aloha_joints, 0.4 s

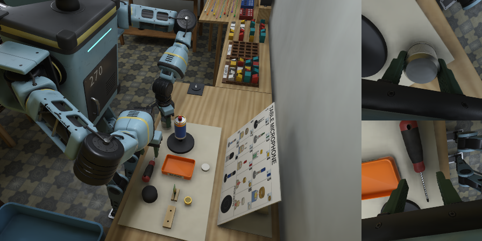R joints 94 33 -119 124 -115 68 6, 296 -134 91, 0 -1 -100, -100 -2 0, 50. L joints 95 21 -128 116 -118 57 -34, 296 99 44, 1 -1 -100, -65 76 -1, 52. Torso joints 501. Base. Camera 582 -687 889, -18 68 -71, 97 24 -2
[1.657, 0.374, -2.239, 2.028, -2.054, 1.001, -0.596, 0.47, 1.634, 0.578, -2.071, 2.162, -2.013, 1.186, 0.110, 0.45, 0.501, 0.000, 0.000, 0.000]

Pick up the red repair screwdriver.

[1.658, 0.375, -2.239, 2.026, -2.052, 1.000, -0.600, 0.65, 1.521, 0.563, -2.109, 2.039, -2.113, 1.115, 0.083, 0.40, 0.501, 0.000, 0.000, 0.000]
